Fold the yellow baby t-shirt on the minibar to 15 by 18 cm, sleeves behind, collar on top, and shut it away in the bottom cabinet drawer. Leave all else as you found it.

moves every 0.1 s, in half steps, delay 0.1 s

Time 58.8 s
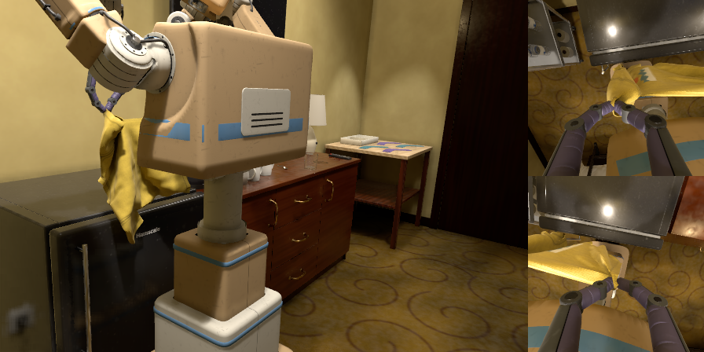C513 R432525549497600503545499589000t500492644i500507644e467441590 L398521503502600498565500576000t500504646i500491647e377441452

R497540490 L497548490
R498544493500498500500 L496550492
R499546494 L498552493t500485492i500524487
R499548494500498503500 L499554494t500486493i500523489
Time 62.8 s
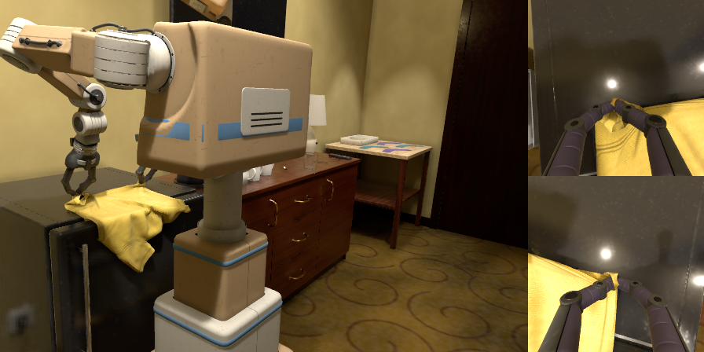C513 R397586586461591515537500593000t500492644i500507644e451486607 L360586542468590530569500572000t500504646i500491647e364488483

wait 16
R497498508502500501500 L495498506502500501500
R490500515 L488500516503500502500
R481502523502500504500 L479502527503502505500
R476504530502500507500 L473502534505502507500
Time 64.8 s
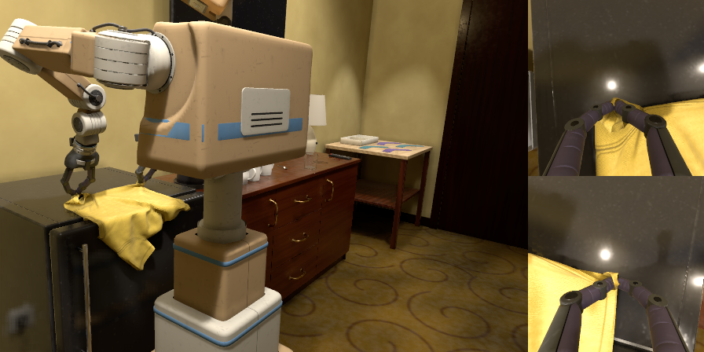C513 R395586588460590516537500593000t500492644i500507644e451487607 L359586544468589531569500572000t500505646i500491647e364489483

R474504536502500507500e509522515 L470502538508502506500
R474502536502500507500e513528518 L470502538509502507500t500483491i500526486
R474502536504500508500e510526516 L469502536508502509500t500480489i500530483
R473502534504500508500e505518507 L470502538507502508500t500478487i500533479
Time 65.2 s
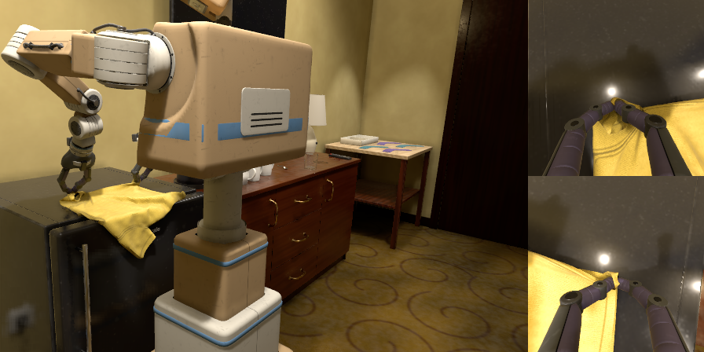C513 R389588595457588517537500593000t500492644i500507644e453490610 L352587552464586536570500572000t500505646i500491647e365492486

R473502534502500507500 L470502538508504506500t500475485i500537476
R473502534502500507500 L467502538509504507500t500478487i500533479e505530507
R474502533504500508500 L469502536507502508500t500476485i500536476e508532509
R473504534504500508500e503524502 L469502536507502508500t500473482i500540472e513530516
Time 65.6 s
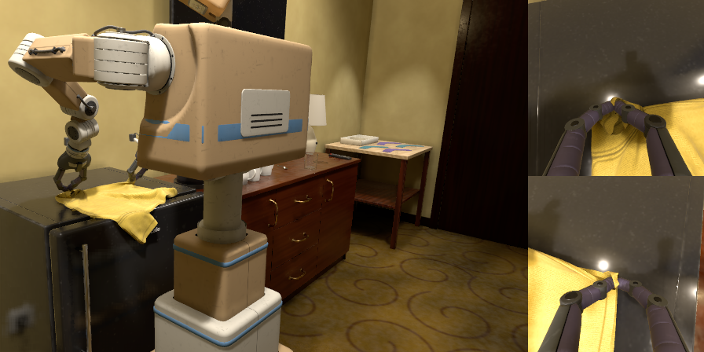C513 R383589603452586519537500593000t500492644i500507644e454493611 L345588561461583541572500570000t500504646i500491647e367496488

R475504534502500507500e506532505 L471502536508502506500t500472481i500541470e517526521
R475502534502500507500e505530504 L470502538509502507500
R475502534504500508500e500520497 L470502538509502507500
R473502534504500508500e493520492 L470504535507502508500e523542519
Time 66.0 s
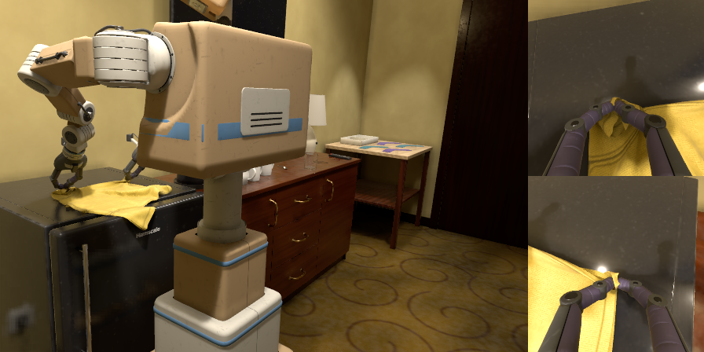C513 R377590611448583520537500593000t500492644i500507644e455498612 L337589569457578545572500569000t500504646i500491647e370501492

R473502534504500508500 L469502536507502508500
R474504533502500507500 L468506534508502506500
R479500527502500507500 L476500527508502506500
R486500517 L485498519506500505500
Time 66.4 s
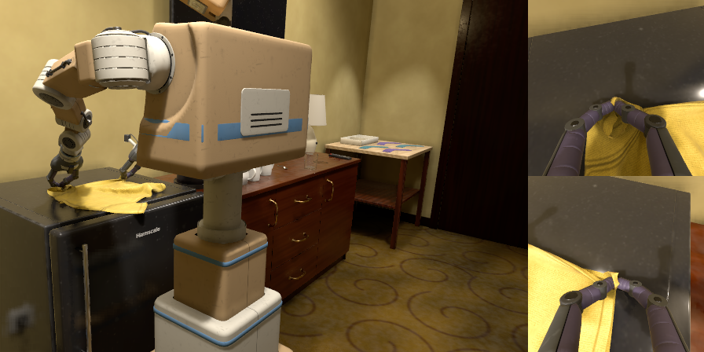C513 R370591619444580522537500593000t500492644i500507644e455501611 L330591578455574549573500568000t500504646i500491647e376509496

R494496508 L494496508t500475484i500538474
Lt500480488i500531481
Lt500486492i500523488
Lt500487493i500522489
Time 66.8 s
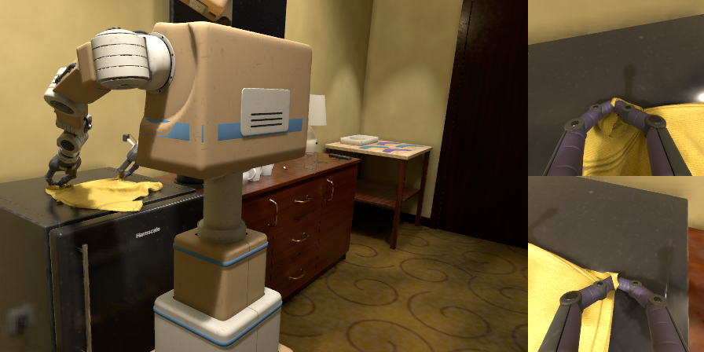C513 R368592621443579522536500593000t500492644i500507644e454503610 L328591581453572551574500568000t500504646i500491647e379512499

hold
hold
hold
L503494492
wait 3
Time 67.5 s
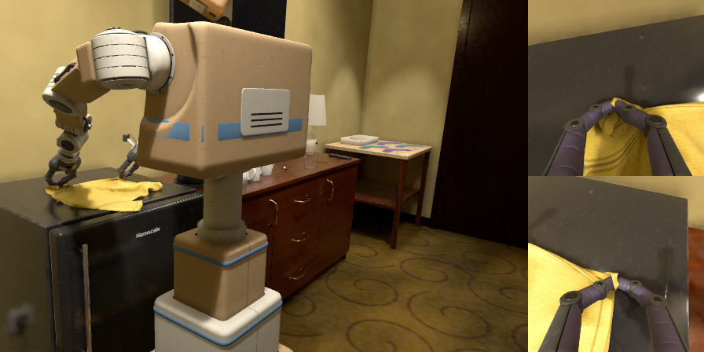C513 R368592621443579522537500593000t500492644i500507644e454503610 L328591580453572551573500568000t500505646i500491647e379512498

L502496494
hold
hold
hold
hold
hold
hold
L504496495
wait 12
R499498502502500501500 L501496498500502503500
R493498505502502504500 L500494500502504504500
R488496508503500505500 L499494504506506505500
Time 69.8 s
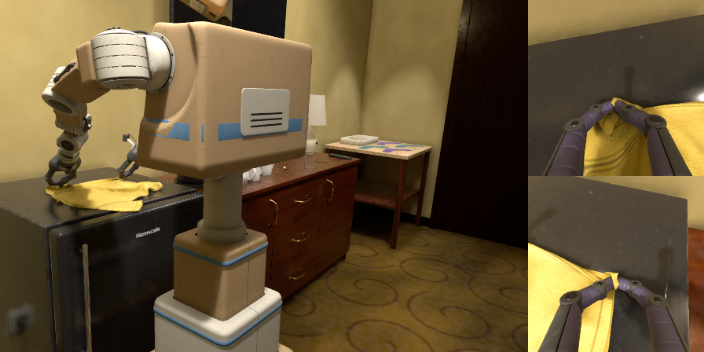C513 R368592622443579523537500593000t500492644i500507644e454503610 L328591580453572551574500567000t500505646i500491647e379512498

R484494513504500508500 L498494506508506506500
R483496515504500508500 L495494506508506506500
R484496513504500508500 L495492506508506506500
R487496510502500507500 L496494505506506505500
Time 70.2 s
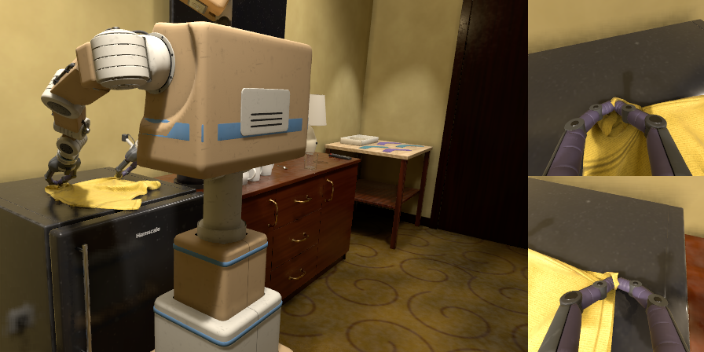C513 R364592625439575524537500593000t500492644i500507644e453505609 L326590583452567556577500564000t500505646i500491647e378514498

R491496508502500504500 L498494503505504504500
hold
hold
R502496497 L504496495
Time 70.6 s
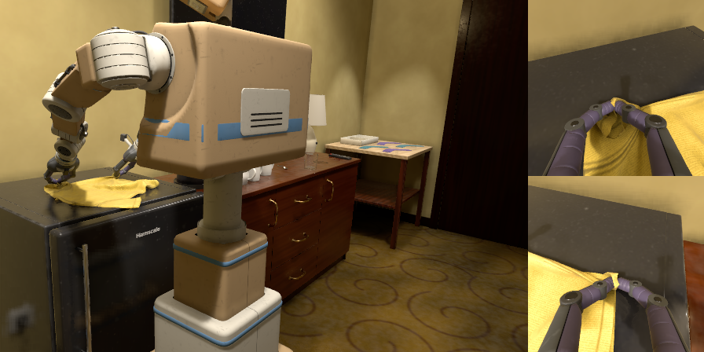C513 R362592627437573525537500593000t500492644i500507644e453507608 L325590585452564560578500562000t500505646i500491647e379515498

hold
hold
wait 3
R502494497
hold
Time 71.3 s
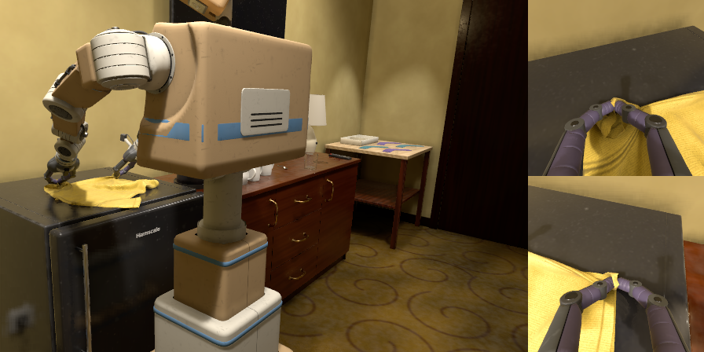C513 R362591627437573525537500593000t500492644i500507644e453507608 L325590585452564560578500562000t500505646i500491647e379516498

hold
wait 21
R505494497 L508488493498500499500
R505490497500502500500 L512480492497500498500
R505486497498504499500 L516472490495500496500
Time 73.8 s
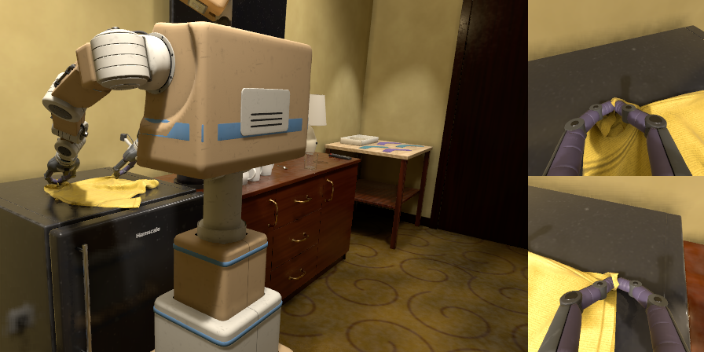C513 R362591626437573525537500593000t500492644i500507644e453507608 L326589585453565560578500562000t500505646i500491647e379515497

R507484495498504496500 L519466489495500496500
R507486495 L523464487494500495500
R507486495498502496500 L523466487492500494500t500483491i500526486
R508486496498502496500 L524472489492500494500t500480489i500530483
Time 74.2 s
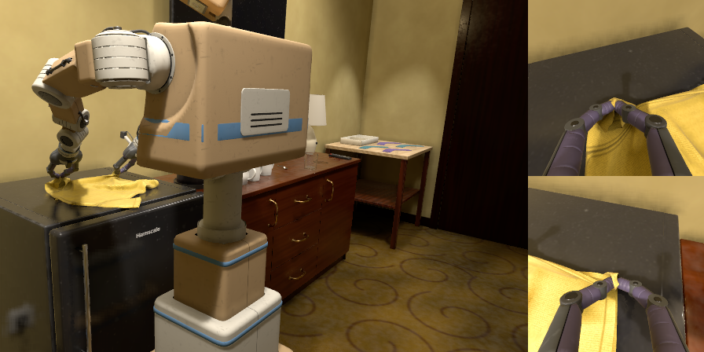C513 R363589626439575526539500592000t500492644i500507644e453504609 L329584583454568557578500562000t500505646i500491647e374506496

R509486495498502496500 L526474490492500494500t500481490i500528484
R511488493498504496500 L529476490492502494500t500481489i500529483
R511488493498504496500 L530476488492502494500t500478487i500533479
R511488493498502493500 L530478488492502494500t500479488i500532481
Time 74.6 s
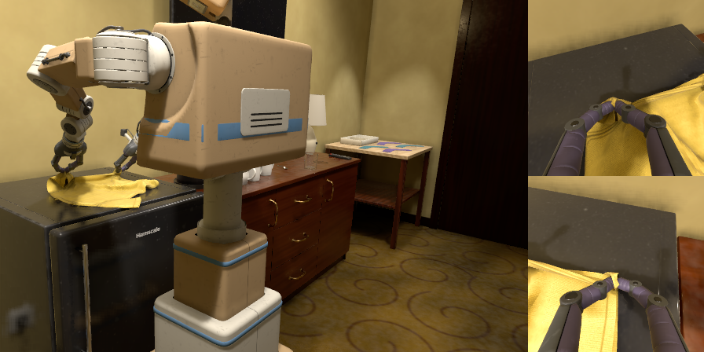C513 R364587625441577526541500591000t500492644i500507644e453502609 L335579581458573554579500562000t500504646i500491647e372499495

R512488492498502493500 L533478488492502494500t500484491i500525486
R512490492498502493500 L534480489492502494500t500486493i500521489
R512490492497502495500 L534484489492502494500
R512492492497502495500 L534488489492502494500
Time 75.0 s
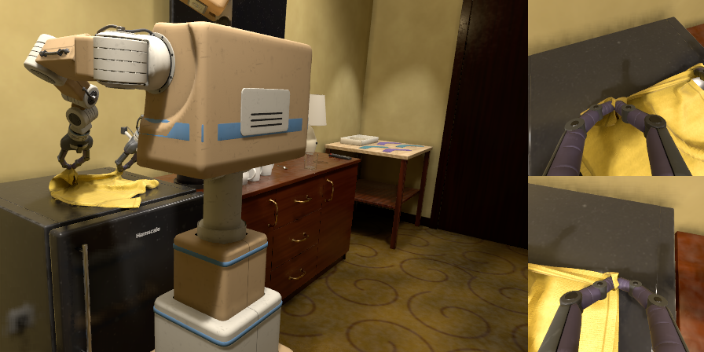C513 R366585624445580526542500591000t500492644i500507644e453500609 L341575579462577550580500561000t500504646i500491647e372494494

R513496493499502494500 L534492486492502494500t500486493
R513498490499502494500 L534496486491502495500
R513498490497502495500 L534502486491502495500
R515498491497502495500 L536506487491504493500
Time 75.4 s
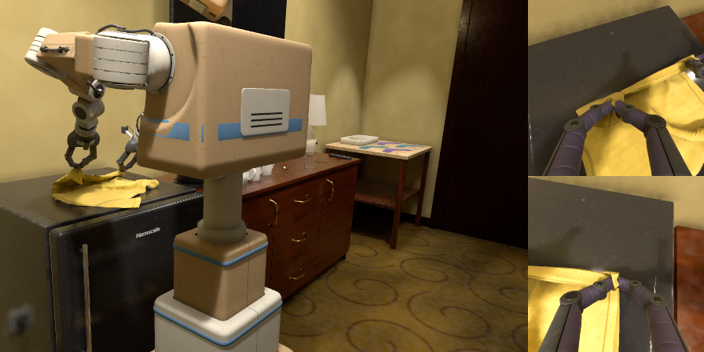C513 R368585623449582525543500590000t500492644i500507644e452498609 L348574577466582546581500559000t500504646i500491647e372491495

R515500494498502493500 L536506487492504494500
R513500493498502493500 L534508486492502494500
R513500490497502495500 L534510486492502494500
R512500492498500496500 L531512486491502495500
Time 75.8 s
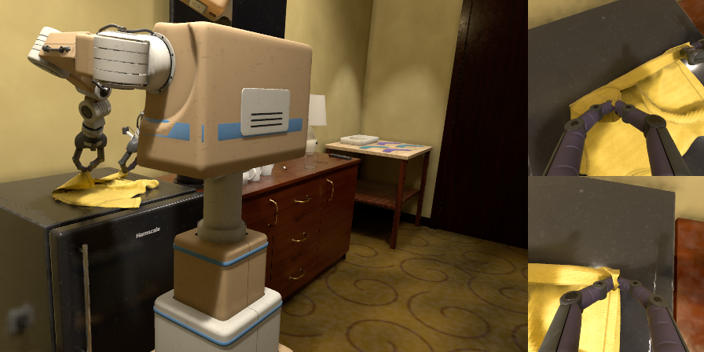C513 R371586621453585524545500589000t500492644i500507644e452497609 L355576575470586542582500557000t500504646i500491647e373490496

R513502493498500496500 L528512487491502495500
R513504493497502495500 L528514487492500494500
R512504492497502495500 L528518487494500495500
R509504492498502496500 L528520487494500495500
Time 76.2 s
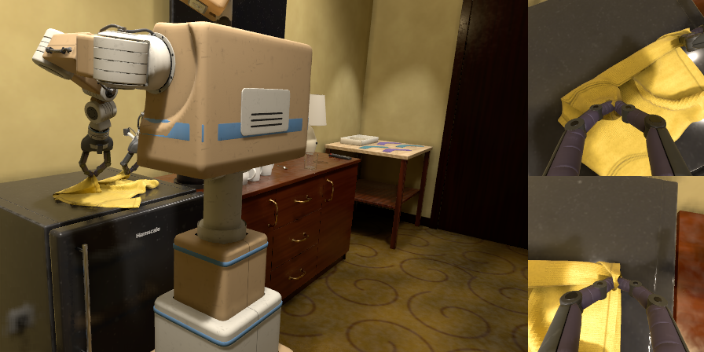C513 R373587620456587522545500589000t500492644i500507644e452497609 L362579572474589537582500557000t500504646i500491647e375491498

R511504493498502496500 L527520486494500495500
R511506493498502496500 L526522487495500496500
R509506495498500496500 L524524489494500498500
R507506495498500496500 L519520492494500498500
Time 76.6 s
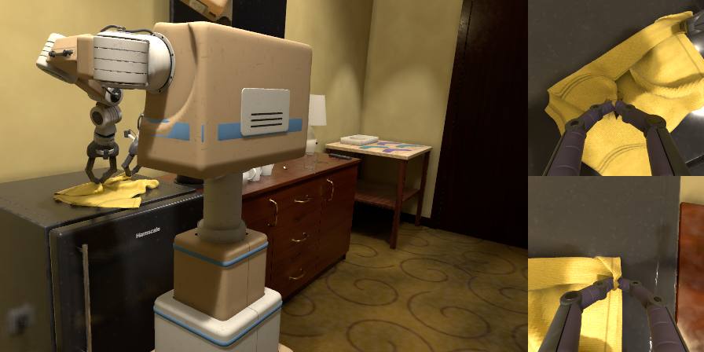C513 R375589619459589521547500588000t500492644i500507644e452498608 L367584570477591533582500557000t500505646i500491647e376494499

R507504495 L513512493497500498500
L508504493
L504500495
hold
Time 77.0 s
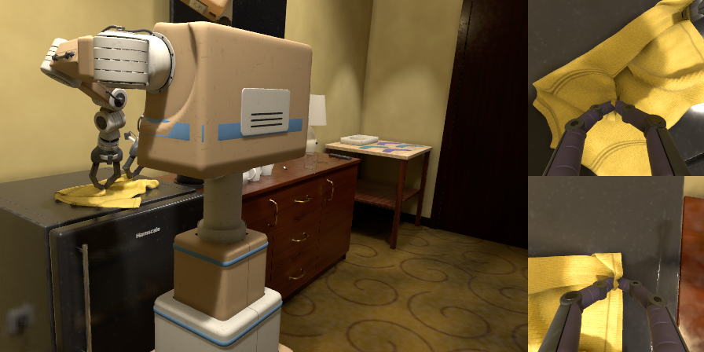C513 R376590619460590520547500588000t500492644i500507644e452499608 L370588569479593531583500556000t500505646i500491647e377496500

hold
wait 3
L500498500
hold
hold
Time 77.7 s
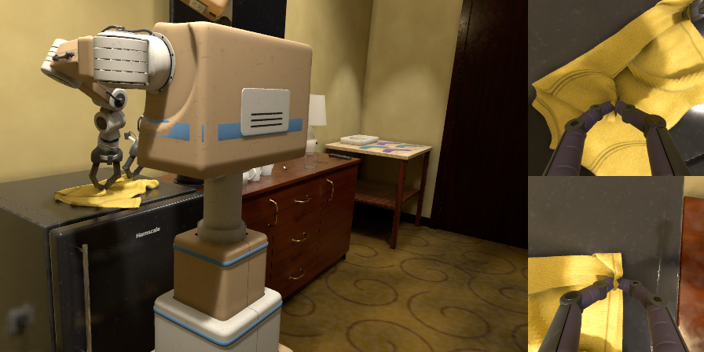C513 R376590619460590520547500588000t500492644i500507644e452499608 L370588569479593531582500557000t500505646i500491647e378496500

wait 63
R504500498500500497500 L502502497
R507502498 L504506498
R507504498500500497500 L507508498
R507502498498500496500 L507506498
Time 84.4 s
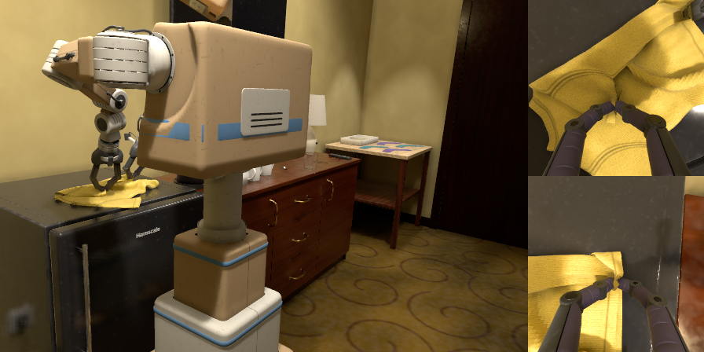C513 R377591619462590520547500589000t500492644i500507644e451499608 L370590569479593531583500556000t500505646i500491647e378497501

hold
hold
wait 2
R501498498t500522487i500469479 Lt500488494i500519491
Rt500509495i500485492 Lt500500497i500507496
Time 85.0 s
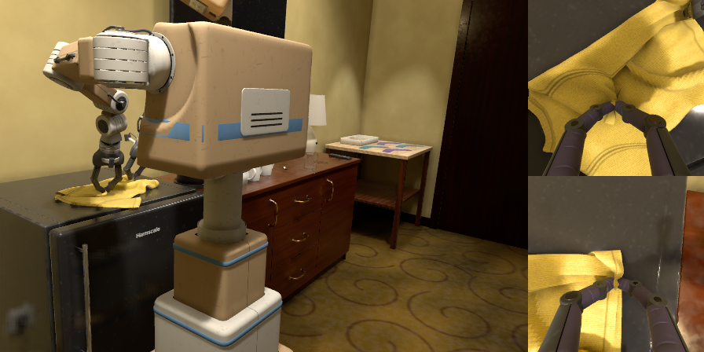C513 R377591619463591519546500589000t500492644i500507644e451499607 L371590569479593531583500556000t500505646i500491647e378498501

Rt500493500i500506500 Lt500512499i500493499
Rt500487502i500514502 Lt500516500i500488500
Rt500485502i500517502 Lt500515501i500485501
Rt500491502i500512502 Lt500507501i500491501
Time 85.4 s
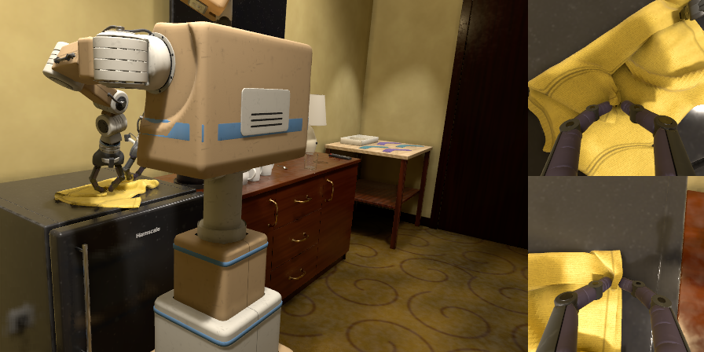C513 R377592619463591519546500589015t500483645i500514645e451499607 L371590569479593531583500556017t500518646i500484646e378498501

Rt500498501i500504501 Li500497500
R502496497t500501500
hold
hold
R504486498t500494500i500506500 L502488494t500505500i500494500
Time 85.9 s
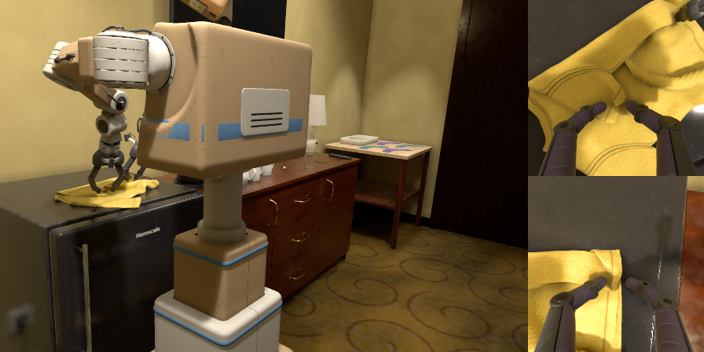C513 R377592619463591519546500589026t500479646i500521647e451499607 L371590569479593531583500557027t500522646i500479647e378498501

R507472498502500501500t500493500 L503474492500498500500t500506500
R509460495 L504462488500496500500
R512452492502500504500 L506454487500494500500
R516450490 L505452484500494500500
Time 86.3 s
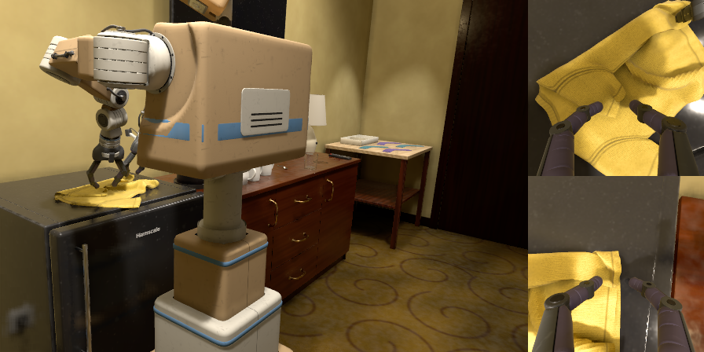C513 R378586618462590520546500589038t500472646i500527647e452496609 L371585568478593531581500558038t500528646i500473647e377494500

R517452488502498501500 L505454484502494501500
R518456487 L504458482503494502500
R521456483502500501500 L502460481503492502500
R523460480 L503462480503492502500
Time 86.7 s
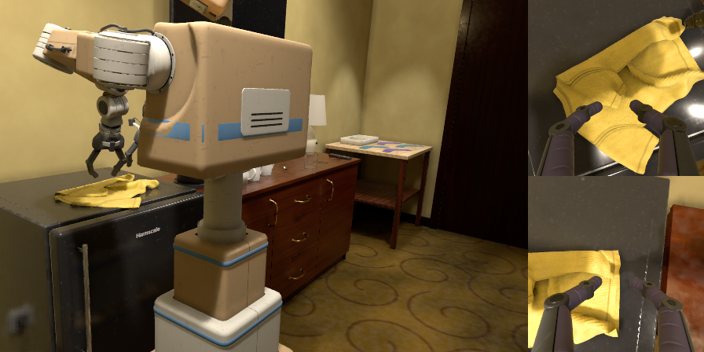C513 R382576616460589521546500589039t500472646i500527647e456489613 L372576565475592531579500562039t500528646i500473647e375488497

R525460479 L503460480503492502500
R527462476500500500500 L502462478502492504500
R531462474 L502462478502492504500
R532464469502500501500 L500466477503492502500
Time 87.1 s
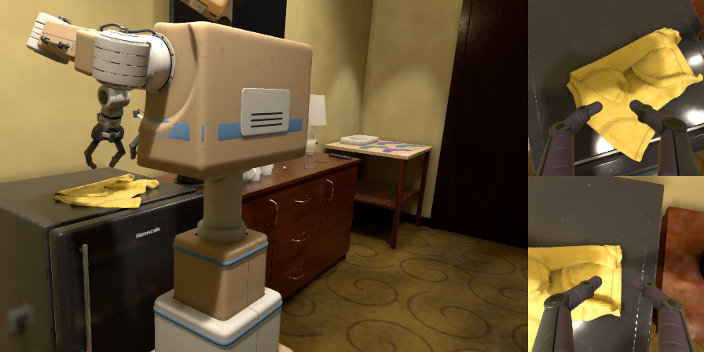C513 R387568612459589522546500589039t500472646i500527647e460482615 L372568561471590532575500566039t500528646i500473647e373483495

R535464466 L500468474503492502500
R536470465500500500500 L501472476503492502500
R537472463 L499472476503492502500
R532478469500500500500 L499478479502494501500
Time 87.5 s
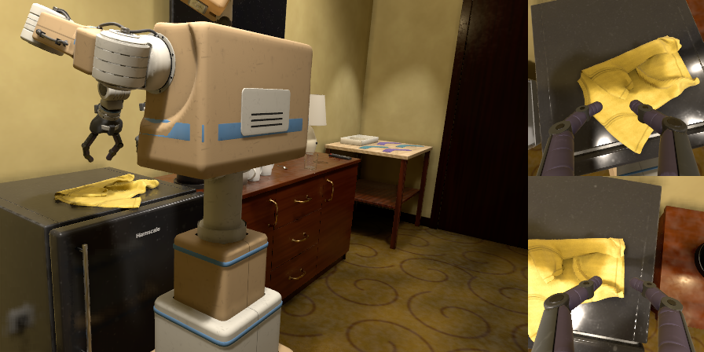C513 R394562605458588522546500589039t500472646i500527647e463477617 L372562557468589533571500571039t500528646i500473647e372478492

R526484477 L500484484500496503500
R514490486 L500490490e503490500
Le503490500
hold
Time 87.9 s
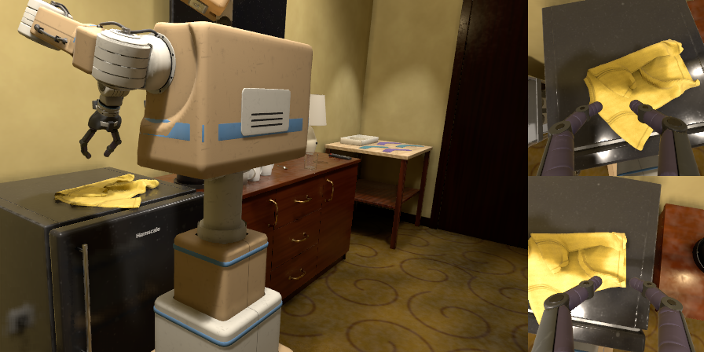C513 R398559601458588522546500589039t500472646i500527647e464474617 L372559554466588532569500572039t500528646i500473647e371475490

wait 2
L502498497
L501498496
L499498494 B500498500
L496498492 B500496500
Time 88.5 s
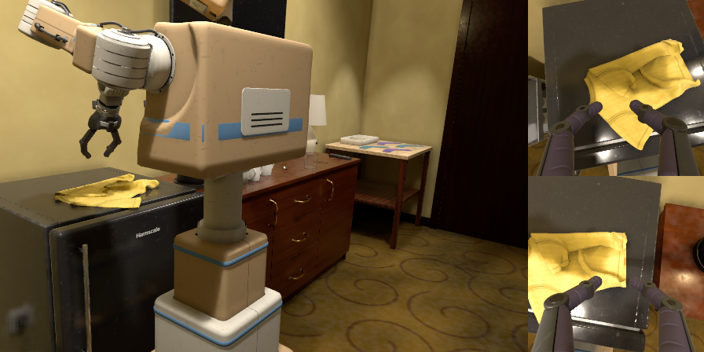C513 R398559601458588522546500589039t500472646i500527647e464474617 L372559554466588532569500572039t500528646i500473647e372475490

R503498500 L497498490 B500495500
L496498489 B500494500
L493496487 B500493500
L492496484 B500492500
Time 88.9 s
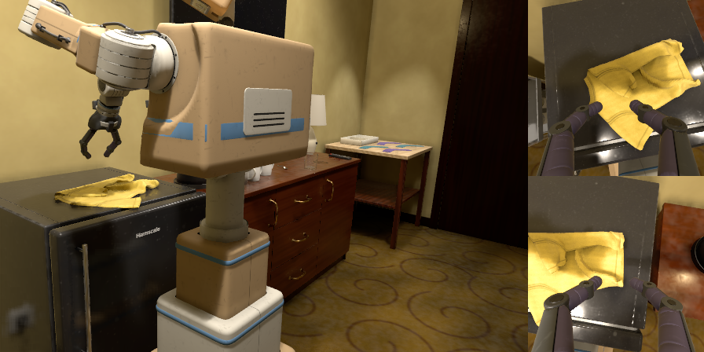C513 R400559603458588522546500589039t500472646i500527647e465474618 L372559554466588532569500572039t500528646i500473647e372475490

L491498483 B500490500
L489498481 B500489500
L488498480 B500488500
L487496477 B500487500
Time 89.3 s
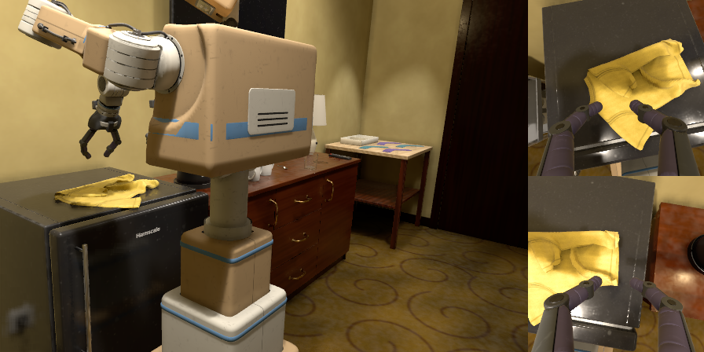C513 R402559607458588522546500589039t500472646i500527647e468474622 L372559554466588532569500572039t500528646i500473647e372474490

L486496476 B500486500
L486498473 B500485500
L484498472 B500485500
L484498472 B500484500
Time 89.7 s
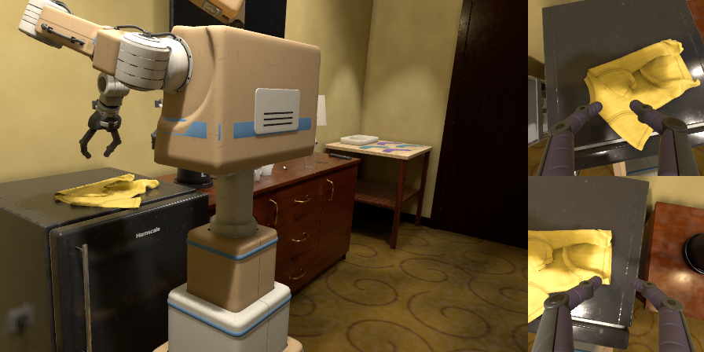C513 R405559612458588522546500589039t500472646i500527647e471474627 L372559554466588532569500572039t500528646i500473647e372474490

L484498472 B500483500
L483498474 B500483500
L483496474 B500483499
L482496471 B500483499
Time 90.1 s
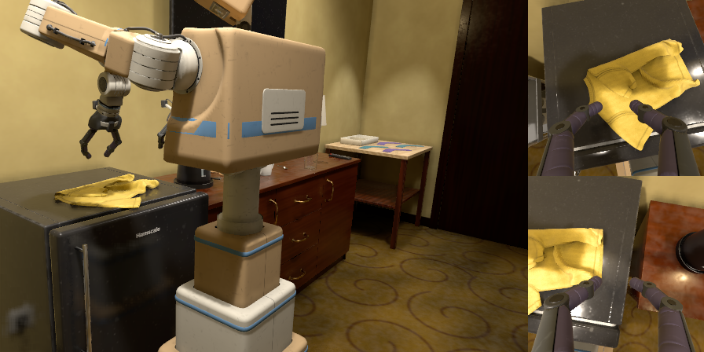C513 R410559617458588522546500589039t500472646i500527647e475474632 L372559554466588532569500572039t500528646i500473647e373474489

L484498472 B500483500
L482498471 B500483500
L482498471 B500483500
L484498472 B500484500
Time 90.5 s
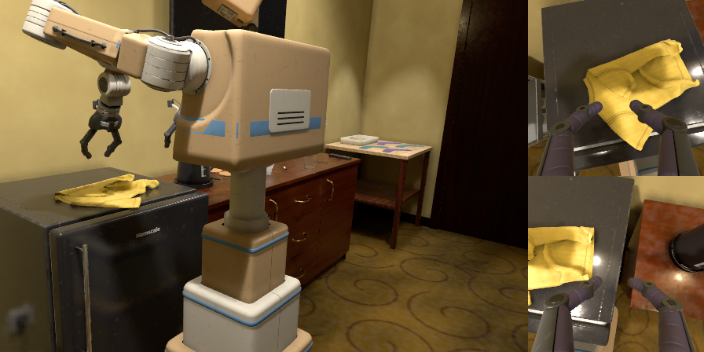C513 R414559624458588522546500589039t500472646i500527647e480474638 L372559554466588532569500572039t500528646i500473647e375475489

L486496473 B500484500
L483496474 B500484500
L486496476 B500485500
L486498476 B500486500
